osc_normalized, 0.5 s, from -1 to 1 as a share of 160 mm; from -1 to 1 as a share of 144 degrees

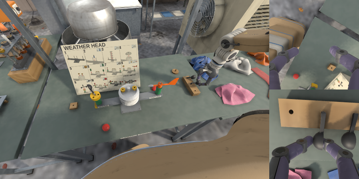R 348 -594 44, 1 9 -100, 99 -17 0, 0, tips 0 -9 146, 0 7 146. L 322 407 253, 0 0 -100, 94 34 0, 56, tips 0 37 146, 0 -36 146. Base. Camera 84 -28 596, 55 -22 -81, -37 -93 0

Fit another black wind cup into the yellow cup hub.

[-0.004, 0.187, 0.361, -0.006, -0.016, 0.133, 1.00, 0.000, 0.000, 0.000, 0.000, 0.000, 0.000, -0.002, -0.001, 0.001, 0.000, 0.000, 0.000, 0.10, 0.000, 0.000, 0.000, 0.000, 0.000, 0.000, 0.000, 0.000, 0.000]
